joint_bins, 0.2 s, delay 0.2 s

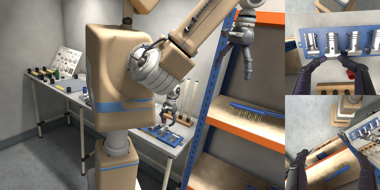R joints 149 12 -120 85 -85 58 60, 364 -189 532, 0 0 -100, 0 100 0, 126, tips 0 -74 146, 0 74 147. L joints 75 17 -107 85 -67 -13 101, 363 167 83, 0 0 -100, -54 84 0, 28, tips 0 22 146, 0 -23 146. Torso joints 687. Base. Camera -172 -676 670, 35 85 -39, 94 -34 10

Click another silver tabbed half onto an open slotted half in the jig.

128 128 128 128 128 128 128 255 128 128 128 128 128 128 128 127 127 126 129 129 124 27 128 128 128 128 128 128 128 128 128 128
